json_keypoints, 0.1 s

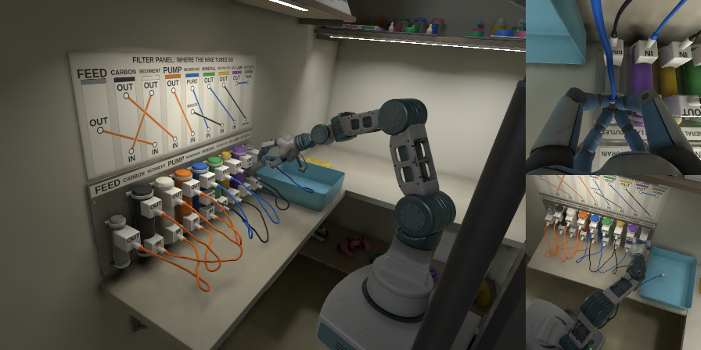R 699 -149 1058, 82 25 -52, 13 80 59, 18, tips 0 -21 155, 17 0 155, 0 16 153, -15 0 153. Base. Camera -100 664 1472, 64 -66 -40, -69 -72 8
{"arm": {"points": [600.7, -178.7, 1120.4, 696.7, -164.4, 1047.3, 701.7, -134.2, 1069.6], "thumb": [0.0, -21.0, 155.2], "index": [17.1, 0.0, 154.6], "middle": [0.0, 15.8, 153.4], "ring": [-14.9, 0.0, 153.4]}, "base": [0.0, 0.0, 0.000]}

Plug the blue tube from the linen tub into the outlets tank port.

{"arm": {"points": [594.2, -181.1, 1120.8, 688.2, -177.2, 1039.7, 696.8, -126.3, 1077.3], "thumb": [0.0, -33.4, 157.9], "index": [34.4, 0.0, 157.3], "middle": [0.0, 30.9, 157.5], "ring": [-31.0, 0.0, 157.4]}, "base": [-0.2, 0.0, -0.001]}
